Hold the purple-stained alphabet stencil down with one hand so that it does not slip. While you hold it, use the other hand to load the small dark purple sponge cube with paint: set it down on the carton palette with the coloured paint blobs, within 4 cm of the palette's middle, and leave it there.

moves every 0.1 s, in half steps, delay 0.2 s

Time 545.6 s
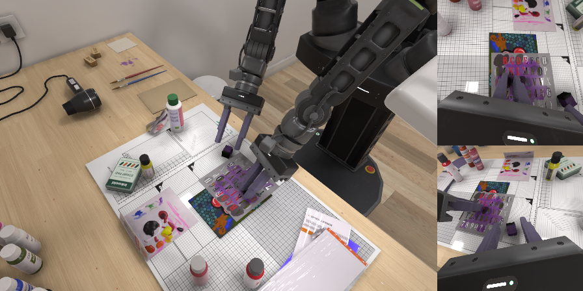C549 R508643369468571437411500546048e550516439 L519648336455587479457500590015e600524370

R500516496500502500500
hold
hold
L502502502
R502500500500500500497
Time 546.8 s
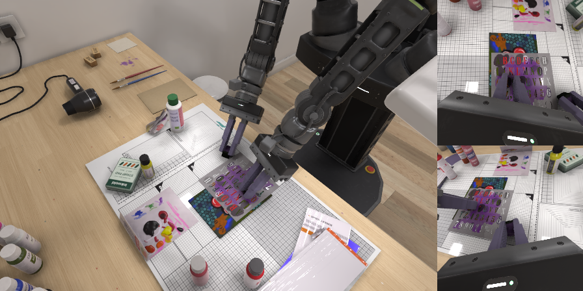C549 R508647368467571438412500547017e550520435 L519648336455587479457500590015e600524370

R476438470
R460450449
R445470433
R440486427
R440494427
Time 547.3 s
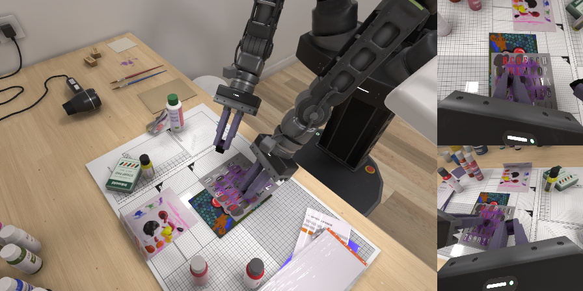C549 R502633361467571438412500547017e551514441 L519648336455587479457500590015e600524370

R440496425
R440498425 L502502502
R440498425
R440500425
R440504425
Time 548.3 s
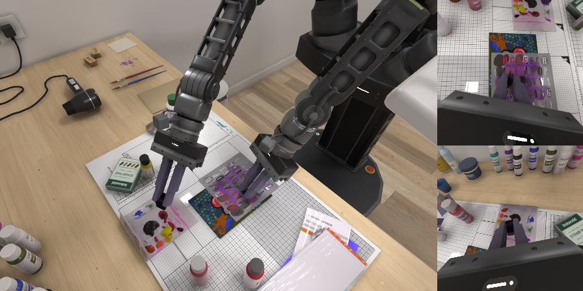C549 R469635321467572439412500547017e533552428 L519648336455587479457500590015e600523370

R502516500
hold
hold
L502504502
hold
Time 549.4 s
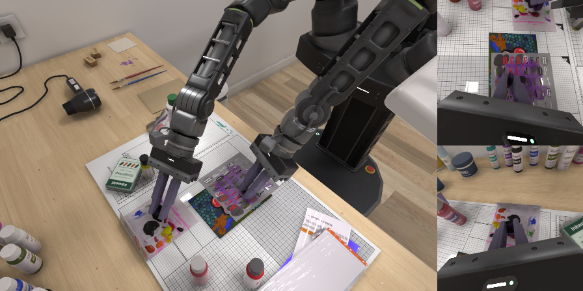C549 R467642318467571438412500547017e533561426 L519648336455587479457500590015e600523371

R502510502
R502522502
R502520502
R502510500498500500526
R502504500 L502502500
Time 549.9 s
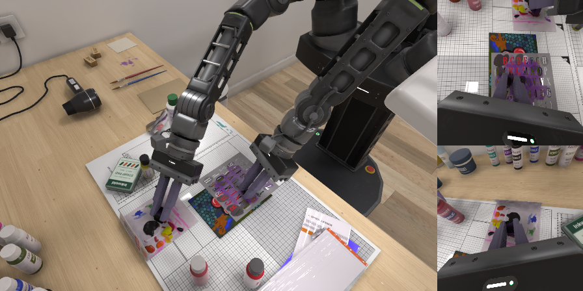C549 R467646318467571438412500547017e533564426 L519648336455587479457500590015e600523370

hold
hold
L502504500
hold
hold
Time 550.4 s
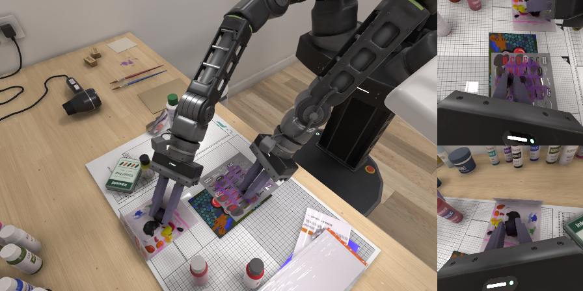C549 R467647318467571438412500547031e533565426 L519648336455587479457500590015e600523370

hold
R502494502
R504480506
R505462510500500500527
R511440517
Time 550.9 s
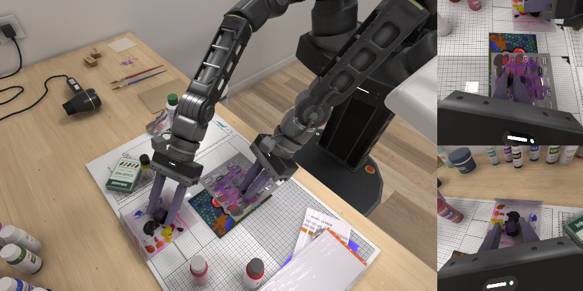C549 R467645319467571438412500547043e533563426 L519648336455587479457500590015e600524370

R514426523
R518422532
R521428536
R519444536
R516462527
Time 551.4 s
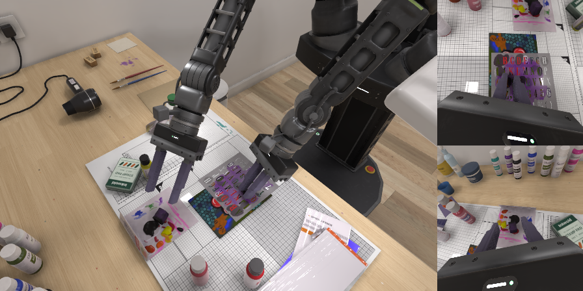C549 R471626326466570437412500548061e534541433 L519648336455587479457500590015e600524370

R509480515
hold
hold
hold
hold
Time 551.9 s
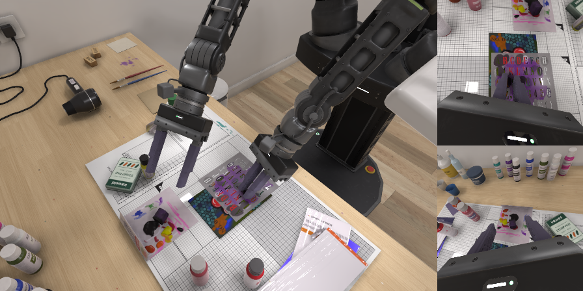C549 R473621329467571438412500547070e535535437 L519648336455587479457500590015e600524370

L504484502
L506464502500500500540
L512440505500500500540
L519428510500500500540
L529418514500500500540
L535418519500500500540
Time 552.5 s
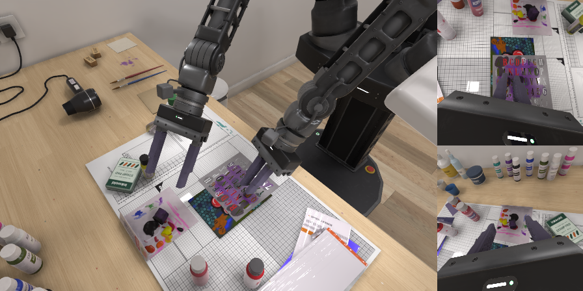C549 R473621329467571438412501547070e535535437 L521639337455587479457500590017e608516370

L533434515500500500539
L525454512
L513476507
hold
hold
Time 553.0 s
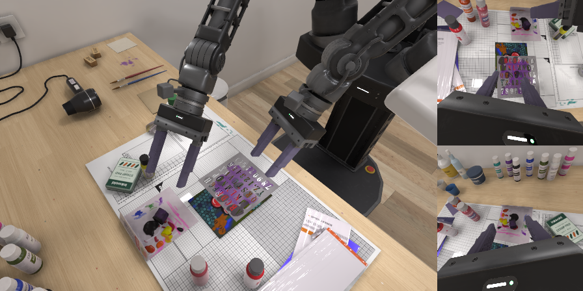C549 R473621329467571438412500547070e535535437 L528622340454586479457500590058e620507371

hold
hold
hold
hold
hold
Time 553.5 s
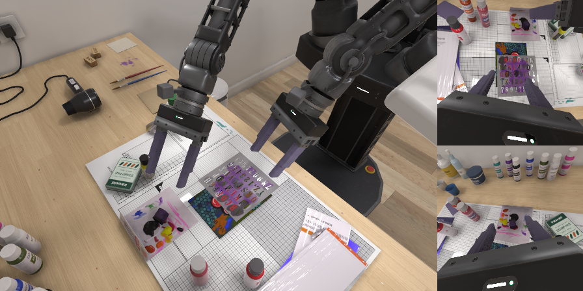C549 R473621329467571438412500547070e535535437 L528621341455587479457500590070e621507371

hold
hold
hold
hold
hold
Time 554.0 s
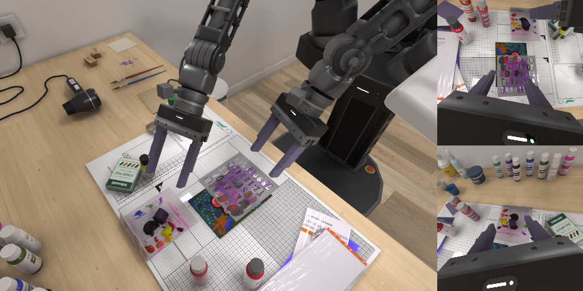C549 R473621329467571438412500547070e535535437 L528621341455587479457500590070e621507371

done
